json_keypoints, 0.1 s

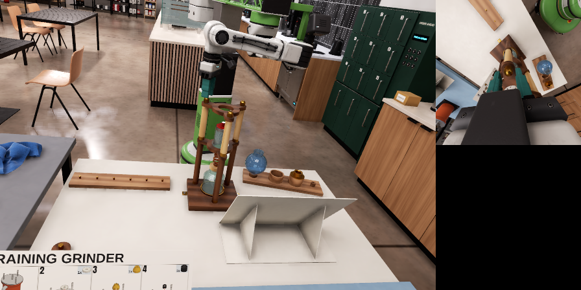R 618 -369 460, 1 0 -100, -70 71 0, 32. Base. Camera 1621 -808 818, -79 41 -47, 39 91 15
{"arm": {"points": [616.7, -369.1, 580.0, 635.8, -387.6, 460.1, 599.3, -350.6, 459.9]}, "base": [0.0, 0.0, 0.000]}

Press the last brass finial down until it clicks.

{"arm": {"points": [616.9, -369.3, 566.5, 636.0, -387.6, 446.6, 599.4, -350.6, 446.4]}}
